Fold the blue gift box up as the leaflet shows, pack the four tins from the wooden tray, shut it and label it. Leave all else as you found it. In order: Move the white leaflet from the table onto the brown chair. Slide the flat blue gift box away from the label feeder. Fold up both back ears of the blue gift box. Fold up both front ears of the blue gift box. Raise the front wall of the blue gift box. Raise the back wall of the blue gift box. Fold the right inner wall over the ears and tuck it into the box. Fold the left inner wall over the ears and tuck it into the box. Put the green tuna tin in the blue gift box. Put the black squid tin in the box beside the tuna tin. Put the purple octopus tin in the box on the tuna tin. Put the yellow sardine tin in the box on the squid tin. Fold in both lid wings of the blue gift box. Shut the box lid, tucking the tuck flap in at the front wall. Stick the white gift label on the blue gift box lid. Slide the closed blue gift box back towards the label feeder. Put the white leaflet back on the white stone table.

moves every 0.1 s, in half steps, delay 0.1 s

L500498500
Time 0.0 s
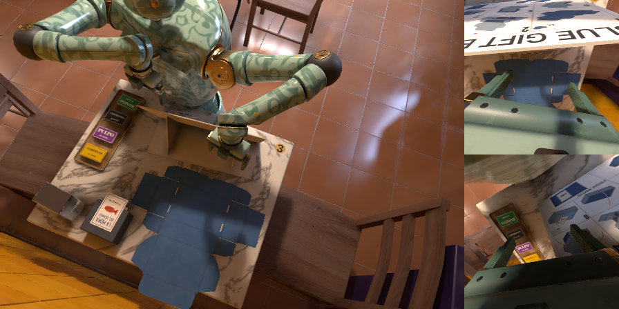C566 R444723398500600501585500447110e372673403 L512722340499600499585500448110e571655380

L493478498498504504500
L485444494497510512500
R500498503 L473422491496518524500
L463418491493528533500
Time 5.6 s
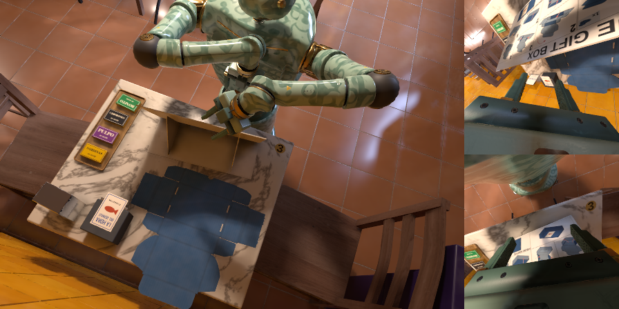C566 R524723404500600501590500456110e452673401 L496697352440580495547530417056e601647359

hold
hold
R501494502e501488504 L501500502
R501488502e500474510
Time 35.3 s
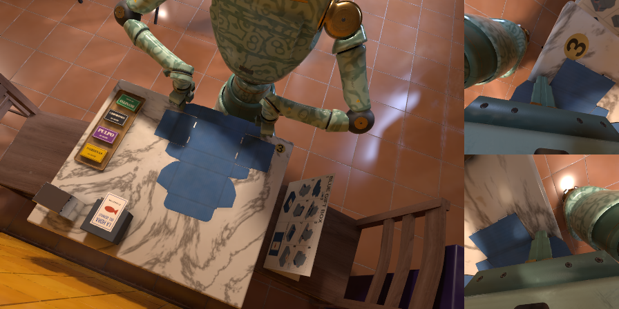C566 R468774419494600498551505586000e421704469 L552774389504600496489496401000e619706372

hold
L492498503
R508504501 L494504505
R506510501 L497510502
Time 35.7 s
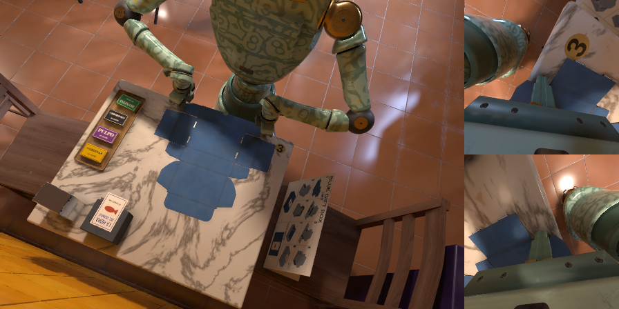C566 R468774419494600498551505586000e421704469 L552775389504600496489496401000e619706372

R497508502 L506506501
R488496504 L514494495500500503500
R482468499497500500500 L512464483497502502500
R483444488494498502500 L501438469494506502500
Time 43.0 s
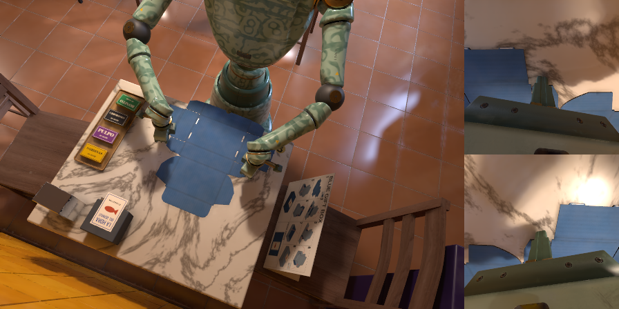C566 R454775381498600501510499599000e432702447 L538775347502600499441500419000e594699388

R519472495 L485474509
R519474492 L483476511
R518482494 L483484508
R513494497 L488494507
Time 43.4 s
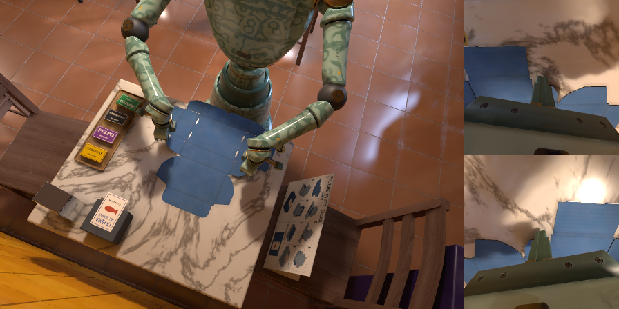C566 R455770381498600501510500599000e431700446 L537770347502600499442500419000e595697387

R497508502 L503508500
R482520509 L519520495
R483530508 L516530495
R497532502 L504532499
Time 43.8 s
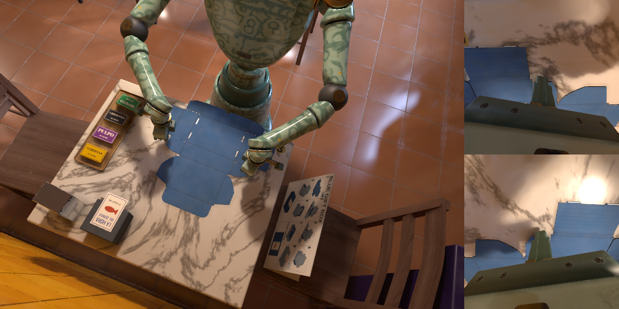C566 R452774382500600500510500599000e430701448 L539773347500600500441500419000e596699388

R513520497 L488522507
R521506494498500497500 L482506509501500502500
R518500494495500486500 L483498508505500514500
R514494495489500473500 L486494505511500527500
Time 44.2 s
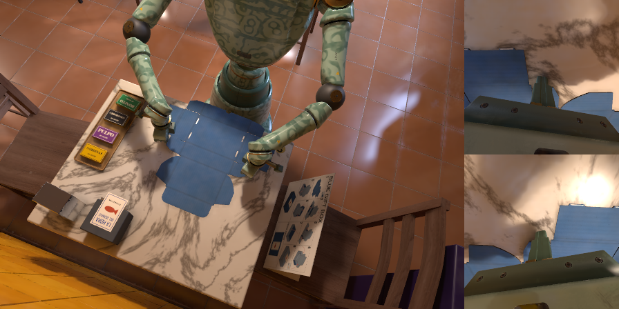C566 R454776382500600500510500600000e431702449 L538776347500600500441500419000e595700389

R514490495486500465500 L488488504514500535500
R514486495486500463500 L488484504514500537500
R515482496485500461500 L486480505514500537500
R516478495486500465500 L485478507511500534500
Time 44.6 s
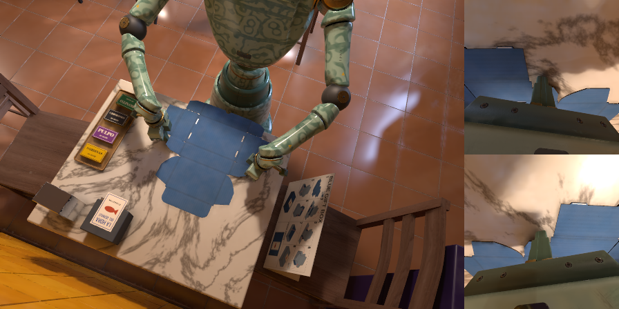C566 R455774381524597491511506599000e426704455 L537774347477597509442494418000e602702390

R521470494492500486500 L481472508504500515500
R527464492502500509500 L476466511497500492500
R539462488511498524500 L464462515492500476500e470468478
R545466483513498530500 L456466519488500469500
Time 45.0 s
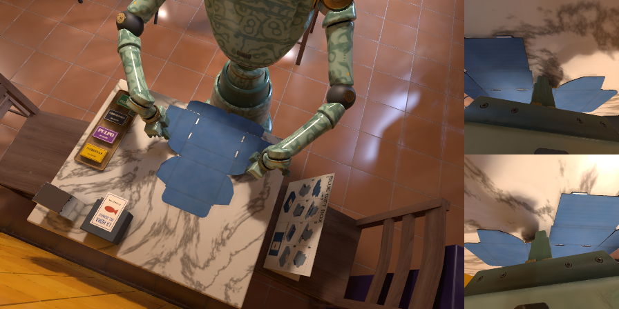C566 R460767380525596490511507599000e426702453 L532767349475596509443493418000e602699389

R551472481511500527500 L450472521491502472500
R554482481508500519500 L447484523494500479500
R554500481 L447500523497500492500
R551516481499500498500 L450516521500500503500
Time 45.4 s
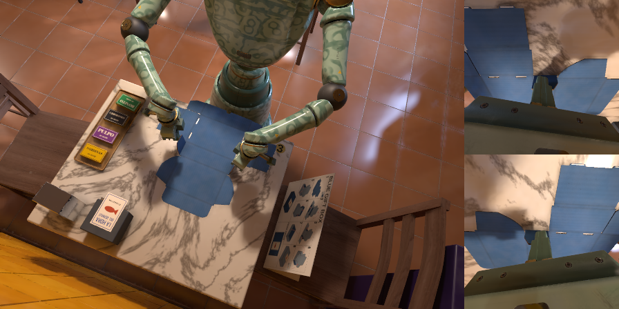C566 R469763376511599496510503599000e434699443 L522763353489599504442497419000e590696386

R548528483495500491500 L456530519505500509500
R539536485495500486500 L461536515504500512500
R530536490 L469536512503500510500
R524532492498500494500 L477532510503500508500
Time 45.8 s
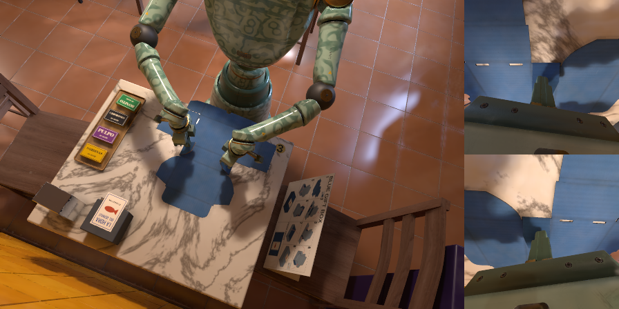C566 R478770372518598494511504599000e441703441 L514769356483598507442495419000e584700389

R515522496498500497500 L486522505501500504500
R504514499 L495514504
hold
hold
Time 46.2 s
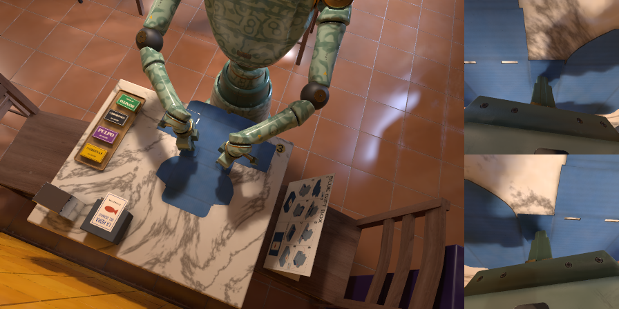C566 R481774372519598493511505599000e443705441 L511773357481598507442494419000e582702390

hold
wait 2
R500498500 L501498502
R498476501501500504500 L503474500499500496500
R499450508502500506500 L506450505497500492500
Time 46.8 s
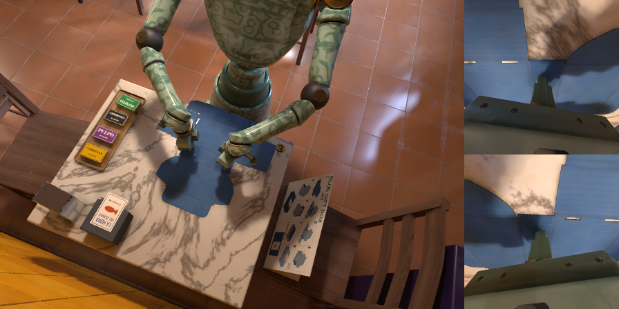C566 R480770372517598493511505599000e442704440 L511770357482598506442495419000e582701390

R512454541503500508500 L519454538497500492500
R522478577503500508500e457494526 L538478575498500491500
R516494599503500508500 L558492584498500491500
R500498604503500508500 L572498576498500491500
